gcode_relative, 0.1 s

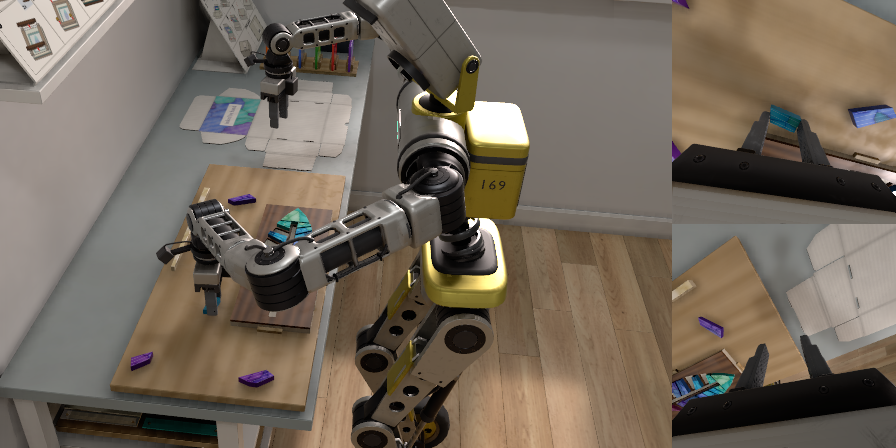R 390 -402 169, 0 0 -100, -29 -96 0, 45. L 456 151 53, 0 0 -100, 4 -100 0, 39. Base. Camera 180 1257 1097, 3 -80 -60, -100 -6 3

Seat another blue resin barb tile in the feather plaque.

T2 G91 G1 X-4.1 Y-10.0 Z7.7 A0.0 B-0.1 C2.9 S36.4
